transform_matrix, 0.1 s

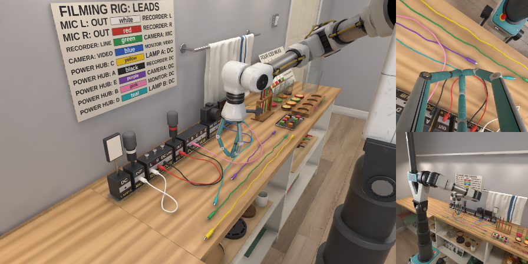R 431 -178 86, 1 -1 -100, 0 100 -1, 1, tips 0 -7 200, 6 3 200, -6 3 200. Base. Camera 48 555 600, 52 -72 -46, -81 -59 0
matrix: -1.000 -0.003 0.007 0.431 -0.003 1.000 -0.005 -0.178 -0.007 -0.005 -1.000 0.086; gripper: 0.001; thumb: 0.000 -0.007 0.200; index: 0.006 0.003 0.200; middle: -0.006 0.003 0.200
base: 0.000 0.000 0.000

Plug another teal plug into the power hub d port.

matrix: -0.922 -0.386 0.001 0.420 -0.386 0.922 -0.008 -0.150 0.003 -0.008 -1.000 0.084; thumb: 0.000 -0.006 0.199; index: 0.005 0.003 0.200; middle: -0.005 0.002 0.199
